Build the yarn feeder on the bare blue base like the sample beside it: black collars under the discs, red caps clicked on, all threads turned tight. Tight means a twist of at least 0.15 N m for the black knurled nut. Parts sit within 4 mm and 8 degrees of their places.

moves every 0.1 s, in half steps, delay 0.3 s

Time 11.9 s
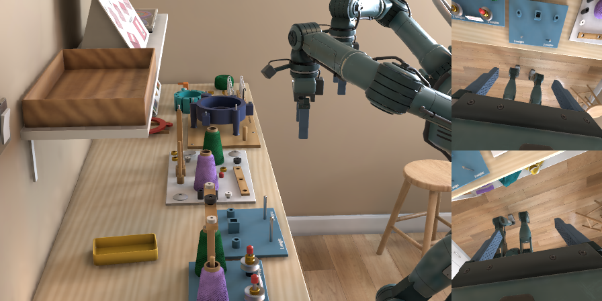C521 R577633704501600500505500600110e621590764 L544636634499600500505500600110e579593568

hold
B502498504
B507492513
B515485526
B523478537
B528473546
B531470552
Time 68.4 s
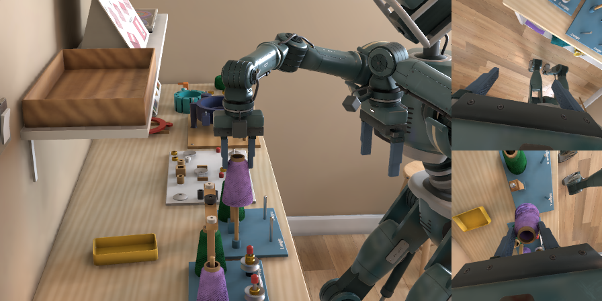C521 R507656618500600500600500507047e539603686 L578636579499600500472500596110e633608535

R500560500
R500542500
R500522500
R500508500
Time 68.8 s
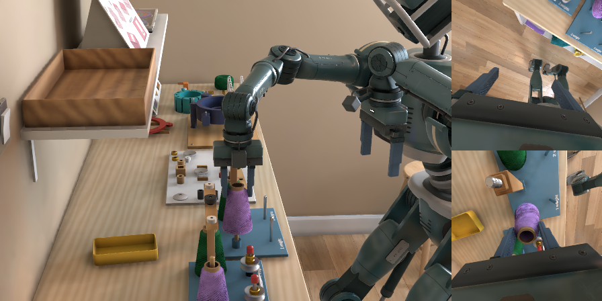C521 R507676618500600500600500507047e536612687 L578636579499600500472500596110e633608535

R500502500
hold
R500500500
hold
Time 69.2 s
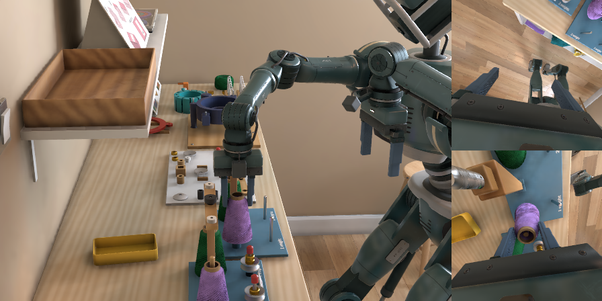C521 R507680618500600500600500507047e535615687 L578636579499600500472500596110e633608535

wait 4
R500502500
R500506500
R500508500
R500508500
R500508500
R500510500
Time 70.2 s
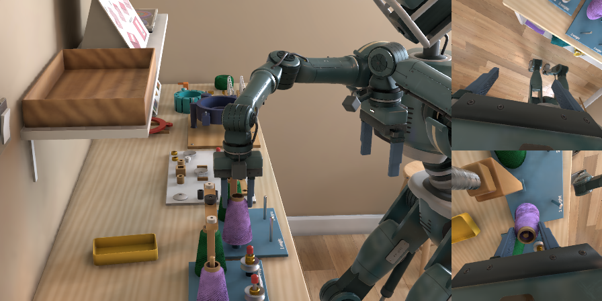C521 R507681618500600500600500507047e535615687 L578636579499600500472500596110e633608535

R500510500
R502510501
R502508501
R502510501
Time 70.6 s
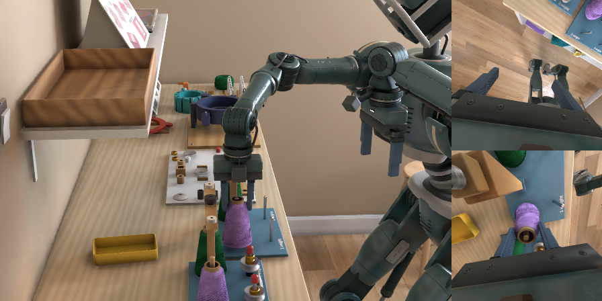C521 R507683618500600500600500507047e535616687 L578636579499600500472500596110e633608535

R500510500
R500510500
R500510500
R502510501
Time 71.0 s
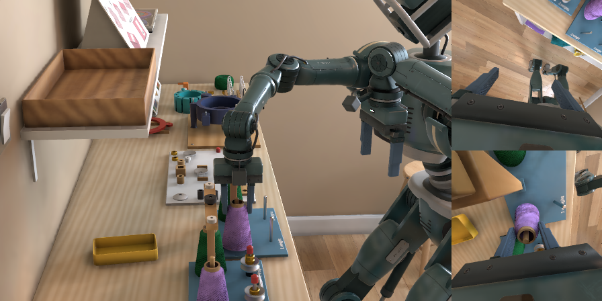C521 R507685618499600500600501507047e535617687 L578636579499600500472500596110e633608535

R502506501
R500500500
hold
hold
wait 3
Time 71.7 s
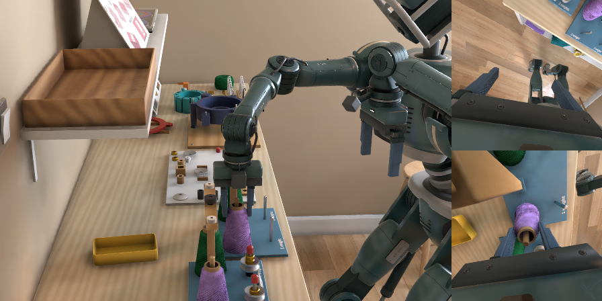C521 R507686618500600500600500507047e535618687 L578636579499600500472500596110e633608535

R500500500500500500511
hold
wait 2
R502498501
R502482501
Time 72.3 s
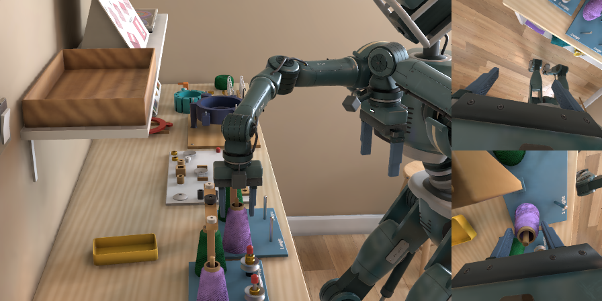C521 R507687618500600500600500507058e535618687 L578636579499600500472500596110e633608535

R499460502
R498432504500496500500
R499410506500492500500
R498400517500486500500
R495404529501478498473
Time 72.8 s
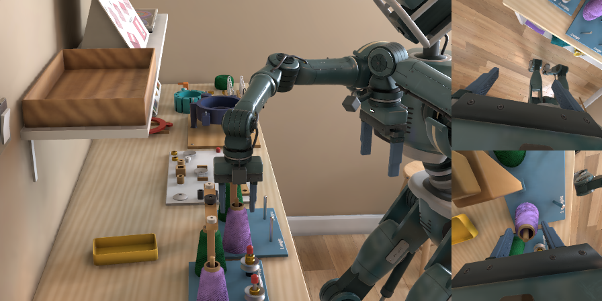C521 R507684618500600500600500507058e535616687 L578636579499600500472500596110e633608535

R491410545501474498500
R489416558500474500500
R484436574500474500500
R482462586501472498500
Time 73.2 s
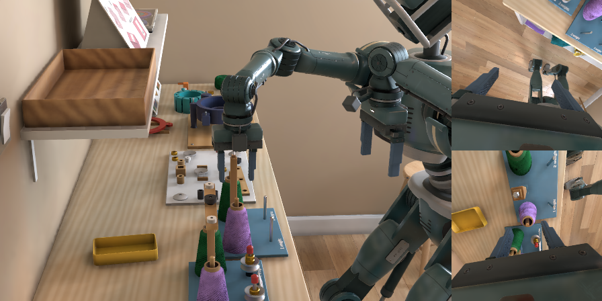C521 R506662622500600500598500518056e535606691 L578636579499600500472500596110e633608535

R480496594501472498500
R479522596500474500500
R479544591500474500500e490514588
R480556585500474500500
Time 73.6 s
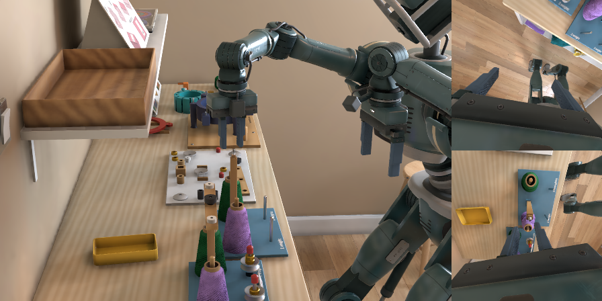C521 R503649637500600500593500537031e533599706 L578636579499600500472500596110e633608535

R482564582501474498500
R483570577501474498500
R482572574500472500500
R484574571502472501500
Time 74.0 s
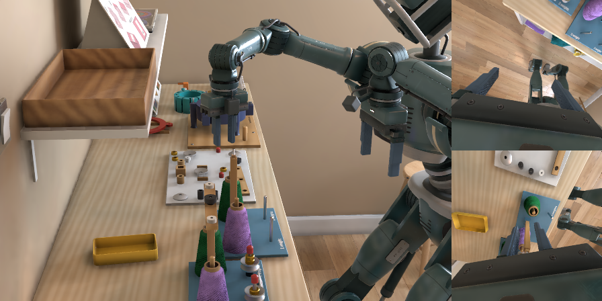C521 R498656656500600499584501555031e531602725 L578636579499600500472500596110e633608535

R487578566502474501500
R487584561500474500500
R488584551500476500500
R490582538500478500500
